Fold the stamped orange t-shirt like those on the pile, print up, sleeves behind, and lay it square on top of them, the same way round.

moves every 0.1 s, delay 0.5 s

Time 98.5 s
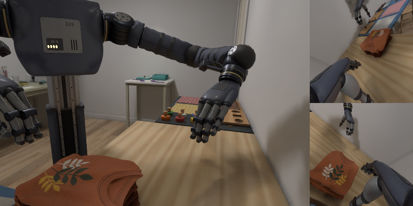C514 R432536337513599496594486470092t515493624i521601625m504600625r488601622l473597606e322494344 L534547370494600494571509570096t516512623i521394624m504394626r488393622l472396602e542501464

hold
L500500499
hold
L499500500
L497501503500499500500
L494503506500498500500
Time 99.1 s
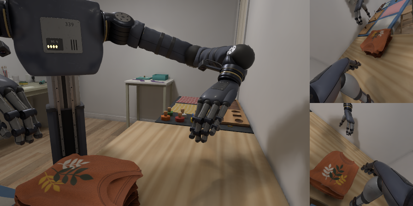C514 R432536337513599496594486470092t515493624i521601625m504600625r488601622l473597606e322494344 L533547370494600494571509570096t516512623i521394624m504394626r488393622l472396602e542501464

L490504508500497500500
L486505510500496500500
L484507512500494500500
L481508513500494500500
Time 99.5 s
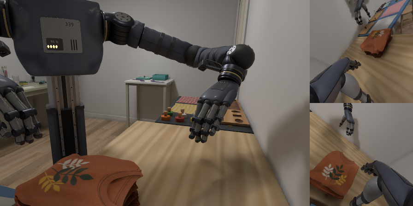C514 R432536337513599496594486470092t515493624i521601625m504600625r488601622l473597606e322494344 L533547370494600494571509570096t516512623i521394624m504394626r488393622l472396602e542501465

L479509514500494500500
L477509515500493500500
L475511515500492500500
L473512514500492501500
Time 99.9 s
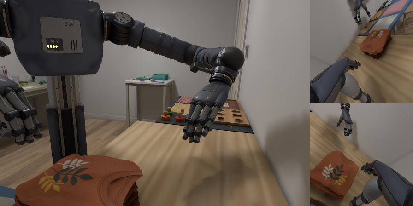C514 R432536337513599496594486470092t515493624i521601625m504600625r488601622l473597606e322494344 L527550374494600494566508575096t516512623i521394624m504394626r488393622l472396602e542500471

L472512514500492501500
L471512513500491500500
L470513511500491500500
L468514510500492500500
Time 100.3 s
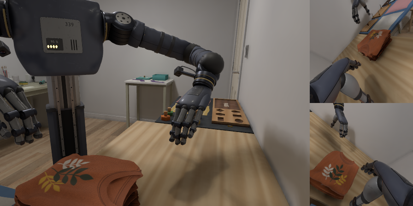C514 R432536337513599496594486470092t515493624i521601625m504600625r488601622l473597606e322494344 L518554380496600493558508581096t516512623i521394624m504394626r488393622l472396602e541497480

L467515509500493500500
L466515509500494500500
L467515508500494500500
L470514507500494500500
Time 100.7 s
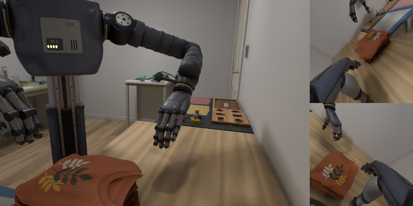C514 R432536337513599496594486470092t515493624i521601625m504600625r488601622l473597606e322494344 L505559386496600493547508588096t516512623i521394624m504394626r488393622l472396602e541496485

L476511505500494500500
L482508502500495500500
L488505499500496500500
L492504496500497500500
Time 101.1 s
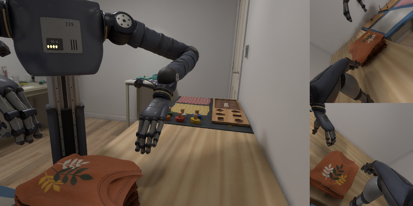C514 R432536337513599496594486470092t515493624i521601625m504600625r488601622l473597606e322494344 L491566390497600492538508592096t516512623i521394624m504394626r488393622l472396602e538503485

L494502493
L495501491
L497500491
L498500493
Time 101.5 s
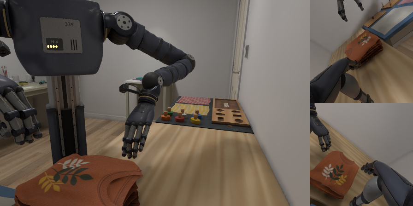C514 R432536337513599496594486470092t515493624i521601625m504600625r488601622l473597606e322494344 L483570391497600492531508595096t516512623i521394624m504394626r488393622l472396602e535511485

L499500494
L498500493
L498500493
L498500493
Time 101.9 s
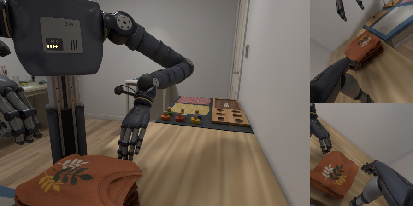C514 R432536337513599496594486470092t515493624i521601625m504600625r488601622l473597606e322494344 L481570388497600492530508595096t516512623i521394624m504394626r488393622l472396602e533515482

L498499493
L498499494
L498500494
L498500494
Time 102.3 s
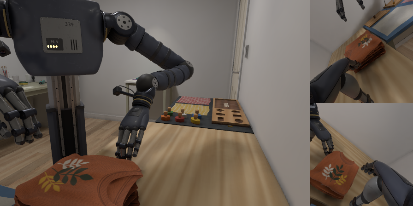C514 R432536337513599496594486470092t515493624i521601625m504600625r488601622l473597606e322494344 L480570385497600492530508595096t516512623i521394624m504394626r488393622l472396602e533517479

L499500496
hold
hold
hold
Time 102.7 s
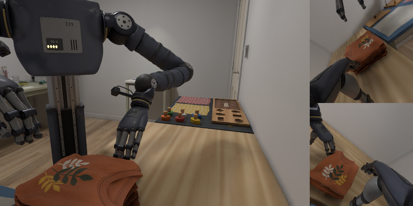C514 R432536337513599496594486470092t515493624i521601625m504600625r488601622l473597606e322494344 L479570382497600492530508595096t516512623i521394624m504394626r488393622l472396602e532519476

L501500503
L501500506
L502500509
L503499511
L504498514
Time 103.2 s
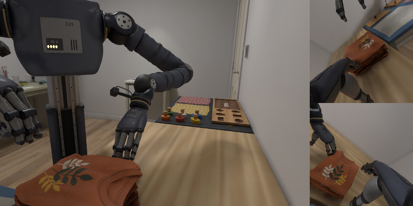C514 R432536337513599496594486470092t515493624i521601625m504600625r488601622l473597606e322494344 L479570381497600492530508595096t516512623i521394624m504394626r488393622l472396602e531520475

L505497517
L506493521
L507487523
L507480525
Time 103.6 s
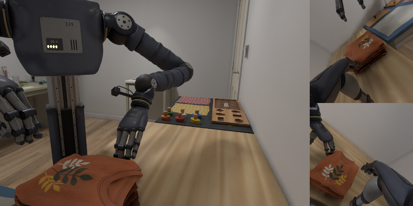C514 R432536337513599496594486470092t515493624i521601625m504600625r488601622l473597606e322494344 L480570385497600492530508595096t516512623i521394624m504394626r488393622l472396602e532517479

L507474526
L507470525
L506474519
L503486509
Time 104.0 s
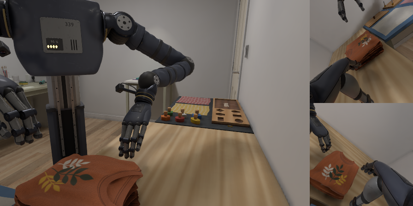C514 R432536337513599496594486470092t515493624i521601625m504600625r488601622l473597606e322494344 L482567393497600492530509595096t516512623i521394624m504394626r488393622l472396602e535509486

hold
hold
hold
hold
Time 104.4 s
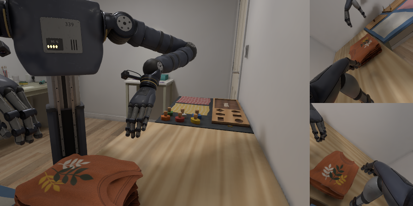C514 R432536337513599496594486470092t515493624i521601625m504600625r488601622l473597606e322494344 L486555403497600492530509595096t516512623i521394624m504394626r488393622l472396602e539492495

hold
R500498500 L500498500
R500492500e500491500 L500492500e501489500
R500484500e500482500 L500484500e501481500
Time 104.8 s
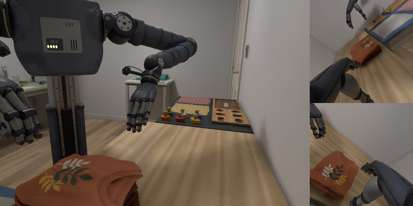C514 R432536337513599496594486470092t515493624i521601625m504600625r488601622l473597606e322494344 L486554404497600492530508595096t516512623i521394624m504394626r488393622l472396602e539490495

R499477500e500476500 L500477500e500476500
R499473500e500475499 L500473501e500475501
R500473500e500476499 L500473500e501475501
R500477500e500479500 L500477500e500477500
R500478500e500478500 L500478500e500478500
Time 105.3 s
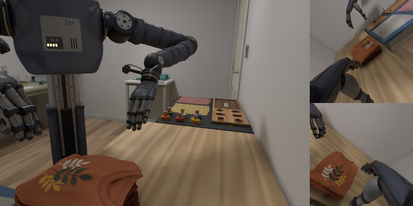C514 R432533337513599496594486470092t515493624i521601625m504600625r488601622l473597606e322490344 L486551404497600492530509595096t516512623i521394624m504394626r488393622l472396602e539486495

R500479500e500478500 L500479500e500478500
R500482500e500479500 L499482500e500480500
R500488500e500485501 L499488500e499486500
Re500493500
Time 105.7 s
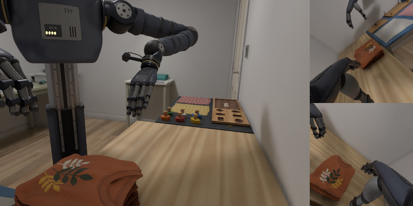C514 R432521337513599496594486470092t515493624i521601625m504600625r488601622l473597606e322480344 L486540404497600492530508595096t516512623i521394624m504394626r488393622l472396602e539476495

hold
hold
hold
hold
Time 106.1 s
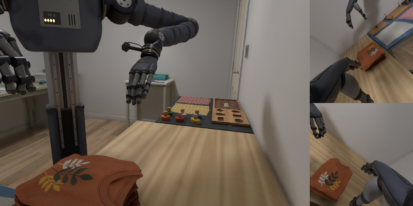C514 R432514337513599496594486470092t515493624i521601625m504600625r488601622l473597606e322471344 L486532404497600492530508595096t516512623i521394624m504394626r488393622l472396602e539467495

hold
hold
hold
hold
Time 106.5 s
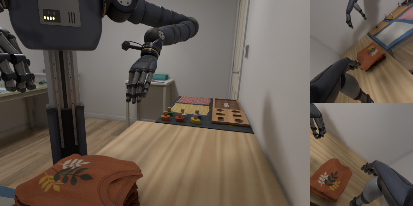C514 R432514337513599496594486470092t515493624i521601625m504600625r488601622l473597606e322471344 L486532404497600492530508595096t516512623i521394624m504394626r488393622l472396602e539468495

hold
hold
hold
hold
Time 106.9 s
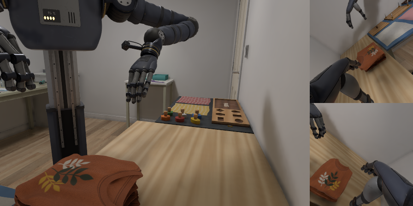C514 R432514337513599496594486470092t515493624i521601625m504600625r488601622l473597606e322471344 L486532404497600492530508595096t516512623i521394624m504394626r488393622l472396602e539468495

hold
hold
hold
hold
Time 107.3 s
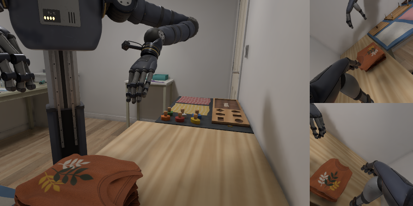C514 R432514337513599496594486470092t515493624i521601625m504600625r488601622l473597606e322471344 L486532404497600492530508595096t516512623i521394624m504394626r488393622l472396602e539468495

done
